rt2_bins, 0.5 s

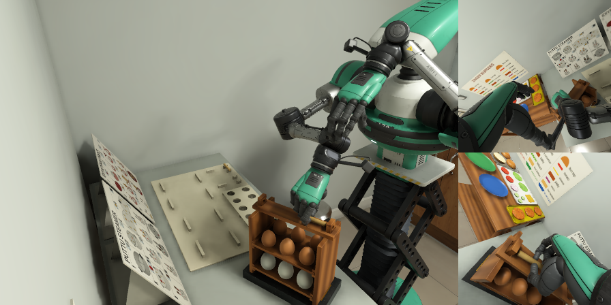R 523 88 255, 4 -12 -99, 94 34 0, 1, tips 17 36 106, 19 58 108, 6 45 64, -10 42 58, -21 41 52. L 457 125 512, 0 0 -100, -100 0 0, 96, tips 15 12 123, 21 -106 124, 4 -106 125, -13 -107 122, -28 -104 102. Base. Camera 1076 606 829, -47 -76 -44, -84 54 -4

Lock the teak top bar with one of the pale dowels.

0 127 134 129 128 128 128 255 128 128 128 128 128 128 128 128 128 128 128 128 128 128 128 128 128 128 128 128 128 0 128 128 128 128 128 128 128 128 128 128 128 128 128 128 128 128 128 128
